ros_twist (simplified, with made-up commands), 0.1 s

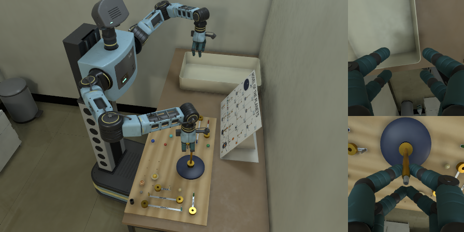R 521 -238 159, 1 0 -100, 38 -93 0, 3, tips 18 -9 131, 19 10 131, -19 5 130, -19 -4 130. L 387 370 272, 0 0 -100, 0 -100 0, 43, tips 19 30 131, 19 -29 131, -19 -29 131, -19 29 131. Base. Camera 739 -1008 1175, -24 66 -71, 94 34 0

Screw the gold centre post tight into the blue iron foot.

right_twist: {linear: {x: 0.003, y: 0.042, z: 0.004}, angular: {x: 0.02, y: -0.01, z: -2.09}}
right_gripper: {position: 0.000}
right_thumb: {thumb_x: 0.000, thumb_y: 0.000, thumb_z: 0.000}
right_index: {index_x: 0.000, index_y: 0.000, index_z: 0.000}
right_middle: {middle_x: 0.000, middle_y: 0.000, middle_z: 0.000}
right_ring: {ring_x: 0.000, ring_y: 0.000, ring_z: 0.000}
left_twist: {linear: {x: 0.000, y: 0.000, z: 0.000}, angular: {x: 0.00, y: 0.00, z: 0.00}}
left_gripper: {position: 0.043}
left_thumb: {thumb_x: 0.000, thumb_y: 0.000, thumb_z: 0.000}
left_index: {index_x: 0.000, index_y: 0.000, index_z: 0.000}
left_middle: {middle_x: 0.000, middle_y: 0.000, middle_z: 0.000}
left_ring: {ring_x: 0.000, ring_y: 0.000, ring_z: 0.000}
cmd_vel: {linear: {x: 0.000, y: 0.000}, angular: {z: 0.00}}
